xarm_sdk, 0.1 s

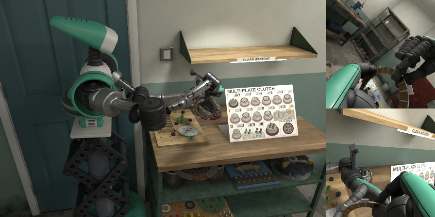R 560 -92 283, -10 40 -91, 71 67 22, 0, tips 16 38 125, 17 55 126, 6 45 63, -10 43 56, -22 42 51. L 546 -98 230, -52 -85 -1, -85 52 0, 96, tips 15 21 118, 21 -116 118, 4 -112 121, -13 -117 115, -28 -107 100. Base. Camera 143 -1204 801, 15 88 -44, 99 -17 0
right.set_servo_cartesian([559.5, -91.7, 283.1, 166.6, -20.5, 138.0])
right.set_gripper_position(0)
right.move_thumb(16.1, 37.7, 124.5)
right.move_index(17.3, 55.3, 125.8)
right.move_middle(6.4, 45.0, 63.2)
right.move_ring(-10.3, 42.7, 56.0)
right.move_little(-22.0, 42.1, 50.8)
left.set_servo_cartesian([546.2, -98.2, 229.5, 147.9, -89.6, -89.5])
left.set_gripper_position(850)
left.move_thumb(15.2, 21.2, 117.7)
left.move_index(21.3, -115.7, 118.5)
left.move_middle(3.9, -112.0, 121.5)
left.move_ring(-13.5, -117.2, 115.0)
left.move_little(-28.1, -106.6, 100.1)
base.move(0.0, 0.0, 0.0)

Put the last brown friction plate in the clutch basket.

right.set_servo_cartesian([559.5, -91.4, 283.0, 166.6, -20.5, 138.0])
right.set_gripper_position(27)
right.move_thumb(16.1, 32.7, 124.5)
right.move_index(16.3, 61.3, 125.8)
right.move_middle(6.4, 43.0, 66.2)
right.move_ring(-10.3, 41.7, 58.0)
right.move_little(-22.0, 40.1, 53.8)
left.set_servo_cartesian([546.2, -98.3, 229.4, 157.1, -89.5, -98.7])
left.move_thumb(14.6, 18.7, 118.6)
left.move_index(21.2, -109.4, 121.2)
left.move_middle(3.9, -112.0, 121.6)
left.move_ring(-13.0, -114.9, 115.8)
left.move_little(-28.4, -106.9, 100.2)
